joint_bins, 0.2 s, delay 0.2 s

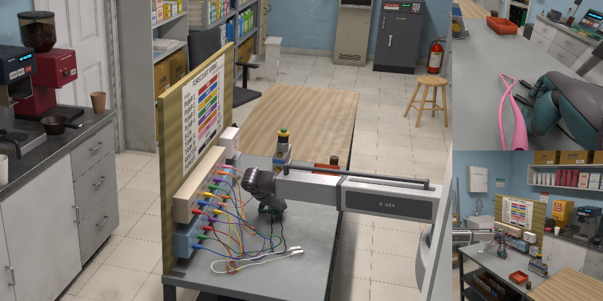R joints 12 83 194 -35 -99 148, 652 -260 -1, 21 -28 -94, -89 -44 -6, 11, tips 18 27 104, 17 69 105, 6 37 87, -9 32 78, -18 32 70. Torso joints 628. Base. Camera 354 1509 1028, 24 -89 -40, -96 -27 2

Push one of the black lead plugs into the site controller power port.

129 130 131 128 125 130 6 128 133 126 129 123 125 128 127 126 128 128 127 128 128 126 128 128 128 128
